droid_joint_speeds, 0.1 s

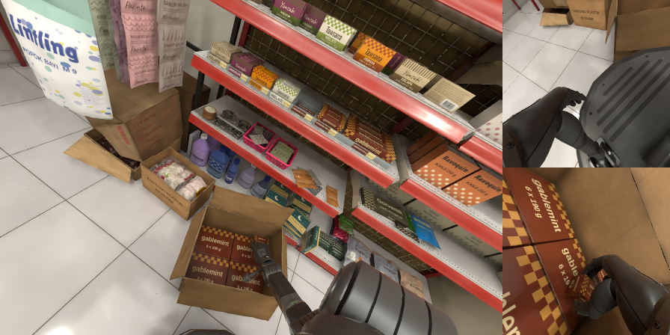R joints 6 12 28 51 7 3 -4, 242 -533 130, -8 -31 -95, 91 -41 6, 53, tips 15 13 124, 24 81 125, 6 80 125, -10 40 66, -21 39 60. L joints -26 14 -14 122 9 -47 2, 170 131 304, -35 -13 -93, -91 28 31, 96, tips 15 12 123, 21 -106 124, 4 -106 125, -13 -107 122, -28 -104 102. Torso joints 27. Base. Head -48 29. Camera 286 -69 1049, 30 -65 -70, -66 -67 34

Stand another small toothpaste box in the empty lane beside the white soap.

[0.00, 0.00, 0.00, 0.00, 0.00, 0.00, 0.00, 0.50, 0.000, 0.026, 0.000, 0.000, -0.009, 0.000, -0.002, -0.014, 0.000, 0.000, 0.000, 0.000, 0.000, 0.000, 0.000, 0.00, 0.00, 0.00, 0.00, 0.00, 0.00, 0.00, 0.00, 0.000, 0.000, 0.000, 0.000, 0.000, 0.000, 0.000, 0.000, 0.000, 0.000, 0.000, 0.000, 0.000, 0.000, 0.000, 0.000, 0.000, 0.000, 0.00, 0.00, 0.00]
